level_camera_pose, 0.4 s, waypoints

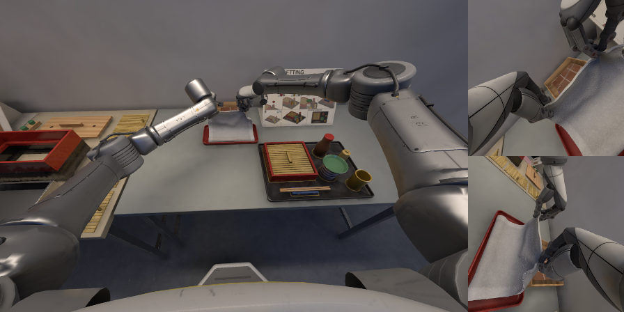R 54 483 711, 3 96 27, -92 -8 40, 0, tips 18 44 133, 25 60 135, 6 55 133, -11 54 131. L -117 496 700, -8 98 16, -16 15 -98, 0, tips 17 -42 135, 26 -56 136, 7 -57 136, -11 -51 131. Base. Head -3 50. Camera 1451, 0 77 64, 100 0 0
R513621428503596527408492540000t500500500i500500500m500500500r500500500 L471624425492598516484515402000t500500500i500500500m500500500r500500500 B500500500 E500500

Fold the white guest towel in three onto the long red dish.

R514625432503596527408492539000t501514495i497490495 L471628429492598516484514402000t502478491i496513495m499507496r500499500
